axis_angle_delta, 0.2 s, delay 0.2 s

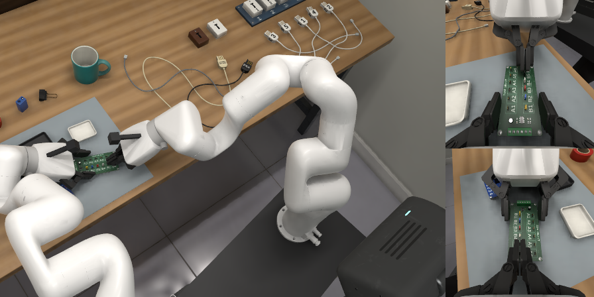R 548 -31 39, 35 63 -69, 87 -49 0, 2. L 598 40 24, -41 -74 -53, -87 49 -1, 59. Camera 86 373 1309, 19 -45 -87, -72 -67 19

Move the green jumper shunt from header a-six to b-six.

right position: 0.0 0.0 0.0; rotation: -0.80 -0.09 0.60 0.1; gripper: 1.3
left position: 0.0 0.0 -0.1; rotation: 1.00 -0.04 0.02 0.5; gripper: 7.7
